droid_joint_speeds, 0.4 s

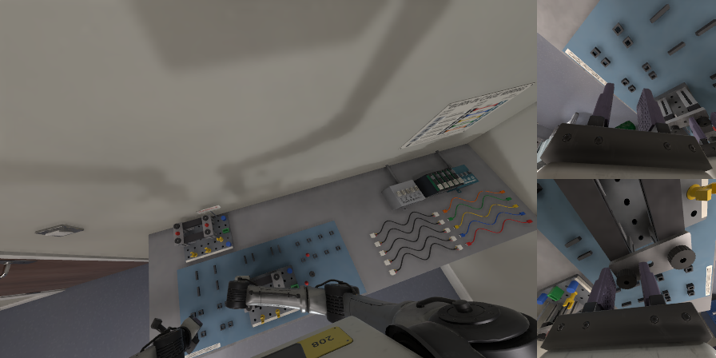R joints 0 -1 -69 85 0 -87 -5, 164 103 143, -1 0 -100, -96 28 0, 36. L joints 15 66 -98 122 10 -56 -54, 98 309 185, 0 0 -100, 63 -78 0, 36. Torso joints 743. Base. Camera 218 -19 1011, 41 -13 -90, -30 -95 0

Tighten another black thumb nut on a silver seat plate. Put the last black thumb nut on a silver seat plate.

[-0.01, 0.06, 0.00, 0.36, 0.01, -0.31, -0.02, 0.57, -0.01, 0.02, 0.07, 0.17, 0.04, -0.15, 0.17, 0.59, 0.000, 0.000, 0.000, 0.000]
